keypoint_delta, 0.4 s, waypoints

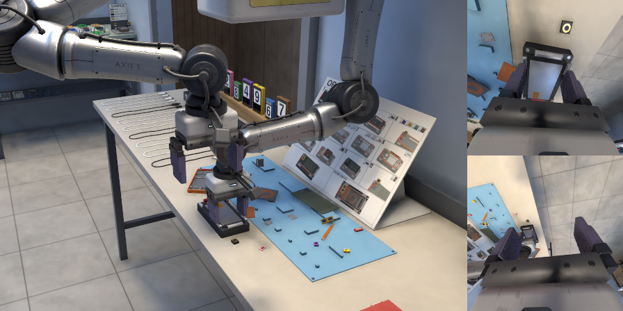R -46 367 777, 0 100 0, -89 0 -45, 94. L -14 606 1030, 0 100 0, -90 0 -45, 63. Base. Camera 645, 0 41 91, 100 0 0

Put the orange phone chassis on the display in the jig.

L510452495 B500500500
